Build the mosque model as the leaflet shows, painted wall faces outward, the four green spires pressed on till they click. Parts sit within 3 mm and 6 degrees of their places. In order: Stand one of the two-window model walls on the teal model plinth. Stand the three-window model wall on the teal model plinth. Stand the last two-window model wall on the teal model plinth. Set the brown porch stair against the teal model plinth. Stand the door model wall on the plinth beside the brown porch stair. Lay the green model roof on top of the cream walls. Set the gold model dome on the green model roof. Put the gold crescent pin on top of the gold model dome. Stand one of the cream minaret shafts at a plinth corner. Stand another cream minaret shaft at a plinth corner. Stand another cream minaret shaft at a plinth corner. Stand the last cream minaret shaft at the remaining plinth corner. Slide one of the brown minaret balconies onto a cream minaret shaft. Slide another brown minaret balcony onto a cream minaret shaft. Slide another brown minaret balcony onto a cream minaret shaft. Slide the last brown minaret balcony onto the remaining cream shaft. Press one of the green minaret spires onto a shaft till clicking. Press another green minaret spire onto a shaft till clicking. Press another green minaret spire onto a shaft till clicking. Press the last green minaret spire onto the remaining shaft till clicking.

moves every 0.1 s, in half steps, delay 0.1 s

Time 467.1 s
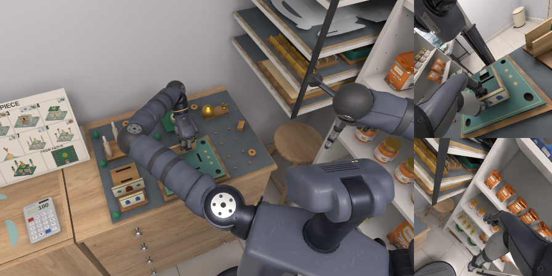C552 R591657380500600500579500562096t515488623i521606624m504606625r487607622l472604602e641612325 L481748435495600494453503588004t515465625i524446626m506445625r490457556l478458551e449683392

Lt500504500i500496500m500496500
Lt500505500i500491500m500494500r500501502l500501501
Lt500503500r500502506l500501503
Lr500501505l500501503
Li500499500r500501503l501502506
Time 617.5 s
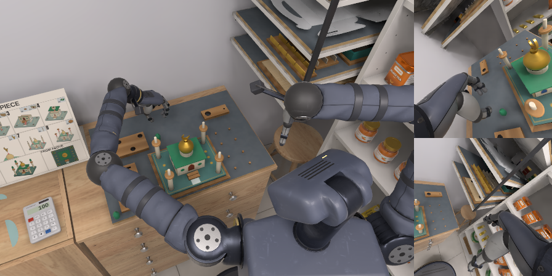C552 R557657386500600500547500588096t515488623i521606624m504606625r487607622l472604602e626612356 L454733456504600503416505445034t515477624i524429625m507428625r490460566l478461560e435682367

L496580500e503532505
L502558499e503522505
L502534499
L500514500
hold
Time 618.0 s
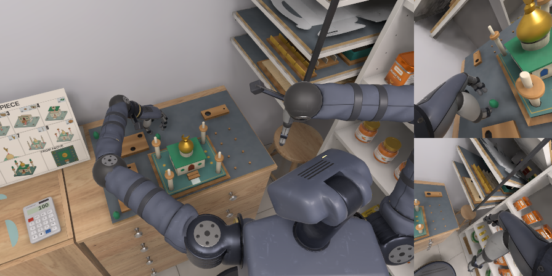C552 R557657386500600500547500588096t515488623i521606624m504606625r487607622l472604602e626612356 L453749456504600503416505445034t515477624i524429625m507428625r490460566l478461560e436688368

hold
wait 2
L500510500
L501520502
L501530502
L500534500
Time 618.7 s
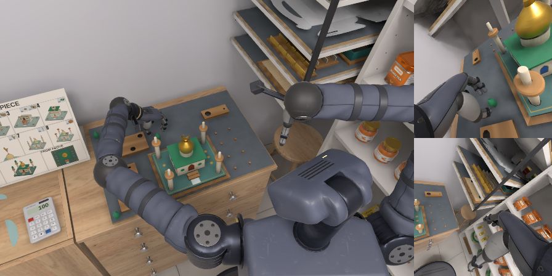C552 R557657386500600500547500588096t515488623i521606624m504606625r487607622l472604602e626612356 L453752457504600503416505445034t515477624i524429625m507428625r490460566l478461560e437690369

L500530500
L502520499502500499500
L502510499
hold
hold
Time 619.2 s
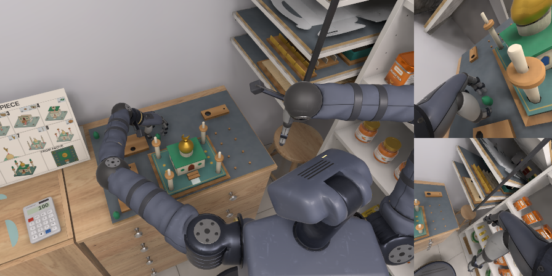C552 R557657386500600500547500588096t515488623i521606624m504606625r487607622l472604602e626612356 L453758457504600503416506445034t515477624i524429625m507428625r490460566l478461560e437692369

Lt500496500i500504500m500504500
Lm500505500
Lt500496500i500505500m500505500
Lt500496500i500505500m500505500
Lt500496500i500505500m500505500
Lt500496500i500505500m500505500
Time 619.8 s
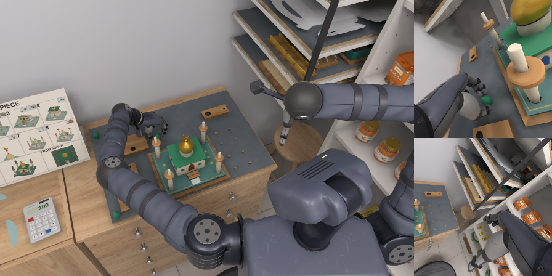C552 R557657386500600500547500588096t515488623i521606624m504606625r487607622l472604602e626612356 L453758457504600503416505445020t515471624i524436625m507436625r490460566l478461560e437692369

Lt500496500i500505500m500505500
Lt500501500i500501500m500502500
Lt500494498i499503499m500502499r500500499l501500499
Lt501486496i499505498m499505497r500500497l501500497
L500498500t502481494i499508497m499507496
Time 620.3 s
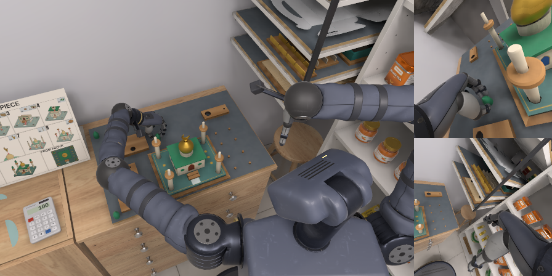C552 R557657386500600500547500588096t515488623i521606624m504606625r487607622l472604602e626612356 L453758457504600503416505445016t515470624i524439625m507439625r490460565l479461559e437692369

L500486500r500500497l501500497
L500468500i498509497m500508497r500500497
L501446497r500500497l500500498
Re500500500 L501428493r500500497l500500498e489464487
L502414486r500500497l500500498e485456478
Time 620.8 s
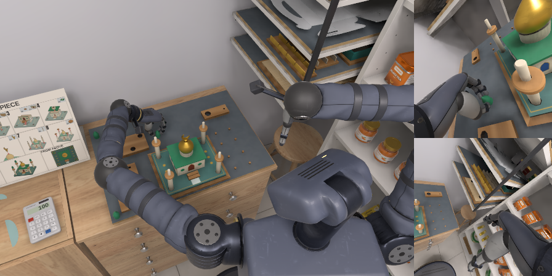C552 R557657386500600500547500588096t515488623i521606624m504606625r487607622l472604602e626612356 L453749456504600504416505445013t515468624i524439625m506440625r490460561l479461555e435687367

L505406478
L504406463r500499498l500499498
L506414448
L507426432
L509440422r499499499l500499499
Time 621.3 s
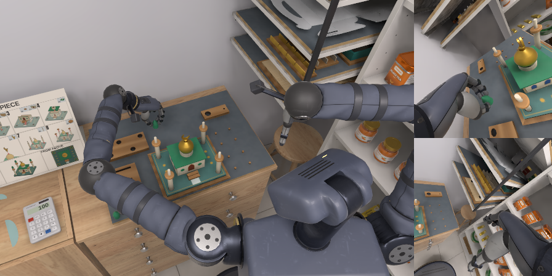C552 R557657386500600500547500588096t515488623i521606624m504606625r487607622l472604602e626612356 L455724444504600504416505445013t515468624i524439625m506440625r491459557l479460552e428679354

L510456420
L508470429
L504496458r500498499l500499499
L503518488e497498490
L503520501
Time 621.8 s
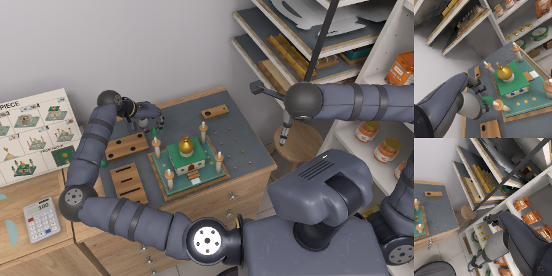C552 R557657386500600500547500588096t515488623i521606624m504606625r487607622l472604602e626612356 L456719430504600504416505445013t515468624i524439625m506440625r490457556l478458551e423680340

hold
hold
hold
hold
hold
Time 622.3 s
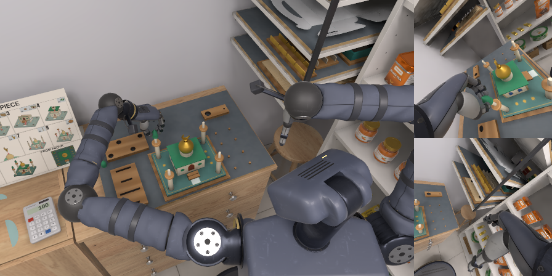C552 R557657386500600500547500588096t515488623i521606624m504606625r487607622l472604602e626612356 L456720430504600504416505445013t515468624i524439625m506440625r490457556l478458550e423680340

L498504501
L497508499502500499500
L497510499
L499510498
L500512500
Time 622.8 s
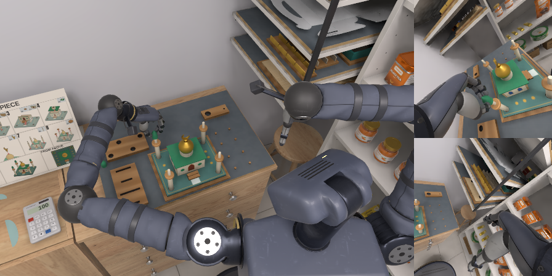C552 R557657386500600500547500588096t515488623i521606624m504606625r487607622l472604602e626612356 L456722430505600504416506445013t515468624i524439625m506440625r490457556l478458550e423680340

L500512500
L500510500
L502510499
L502512499
L499514498500500500500
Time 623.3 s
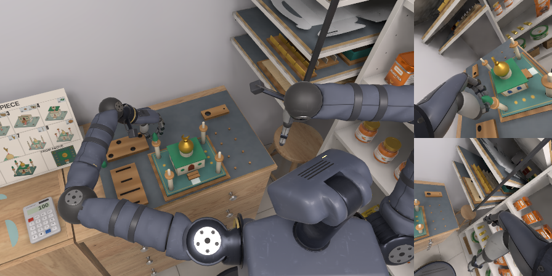C552 R557657386500600500547500588096t515488623i521606624m504606625r487607622l472604602e626612356 L456724430505600505416507445013t515468624i524439625m506440625r490457556l478458550e423681340

L497518499
L498520501
L498520501
hold
hold
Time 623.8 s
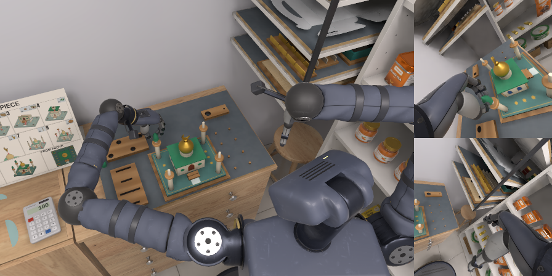C552 R557657386500600500547500588096t515488623i521606624m504606625r487607622l472604602e626612356 L457725430505600506416507445013t515468624i524439625m506440625r490457556l478458550e423681339

L497510499
L497502499t501488497i499508498m500506498
L496500500t500496499i500503499m500502499
L498502501t500501500i500499500m500499500
Lt500502500i500497500m500498500
